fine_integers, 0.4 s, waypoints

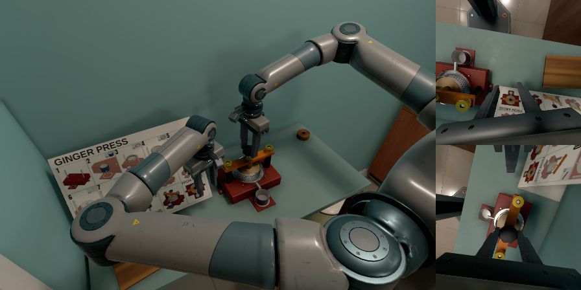R 557 42 188, 0 0 -100, 100 1 0, 49. L 532 247 146, 1 0 -100, -15 99 0, 50. Base. Camera 52 491 841, 62 -39 -68, -56 -83 -4
55655,4152,18753,-22143,-22269,-62,4860,53204,24692,14553,-2287,31262,-8,4978,0,0,0

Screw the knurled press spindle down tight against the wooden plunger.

55641,4026,18727,-30115,-8999,70,4702,53184,24685,14544,-2287,31257,14,4978,2,-19,-4
